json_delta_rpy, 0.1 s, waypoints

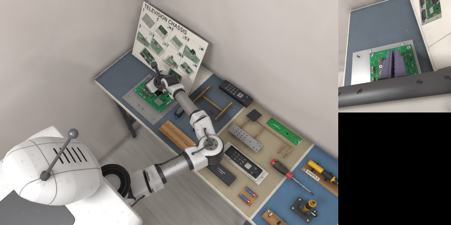R 704 377 63, 1 77 -64, 100 -1 0, 3. Base. Camera 245 -395 1282, 28 41 -87, 70 -71 -10

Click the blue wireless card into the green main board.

{"arm": {"position": {"x": 1.2, "y": -1.2, "z": -3.5}, "rotation": {"roll": -0.1, "pitch": 0.0, "yaw": 0.0}, "grip": 0.00}, "base": {"forward": -0.4, "left": 0.8, "turn_left": 0.0}}
